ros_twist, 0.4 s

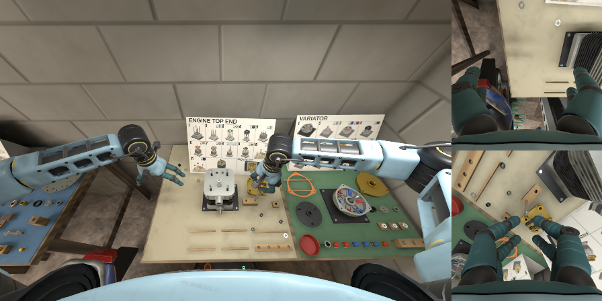R 392 -149 980, 0 0 -100, 70 71 0, 18, tips 18 -17 131, 19 17 131, -19 17 131, -19 -18 131. L 398 245 1004, -1 0 -100, 0 -100 0, 112, tips 19 77 124, 19 -77 124, -19 -77 124, -19 77 125. Base. Head 0 52. Camera 129 0 1526, 62 0 -79, 0 -100 0

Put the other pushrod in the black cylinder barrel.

right_twist: {linear: {x: -0.002, y: 0.002, z: -0.065}, angular: {x: 0.00, y: 0.00, z: 0.00}}
right_gripper: {position: 0.018}
right_thumb: {thumb_x: 0.000, thumb_y: 0.000, thumb_z: 0.000}
right_index: {index_x: 0.000, index_y: 0.000, index_z: 0.000}
right_middle: {middle_x: 0.000, middle_y: 0.000, middle_z: 0.000}
right_ring: {ring_x: 0.000, ring_y: 0.000, ring_z: 0.000}
left_twist: {linear: {x: 0.000, y: 0.000, z: 0.000}, angular: {x: 0.00, y: 0.00, z: 0.00}}
left_gripper: {position: 0.112}
left_thumb: {thumb_x: 0.000, thumb_y: 0.000, thumb_z: 0.000}
left_index: {index_x: 0.000, index_y: 0.000, index_z: 0.000}
left_middle: {middle_x: 0.000, middle_y: 0.000, middle_z: 0.000}
left_ring: {ring_x: 0.000, ring_y: 0.000, ring_z: 0.000}
cmd_vel: {linear: {x: 0.000, y: 0.000}, angular: {z: 0.000}}
head: {pan: 0.00, tilt: 0.00}
